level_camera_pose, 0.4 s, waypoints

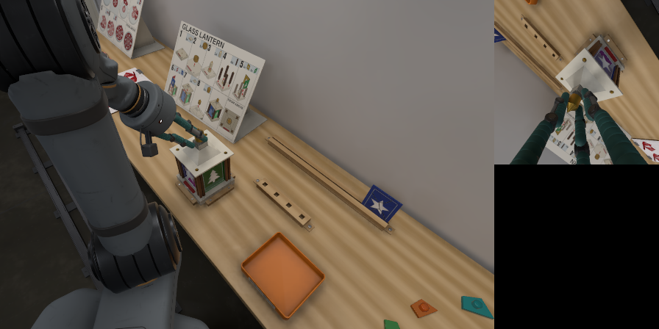R -124 490 514, 43 82 38, -61 57 -54, 31. Base. Camera 1490, 2 76 65, 100 -2 0
R469622378543582538439557446031 B500500500

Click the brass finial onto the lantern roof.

R470627379543582537439557445001
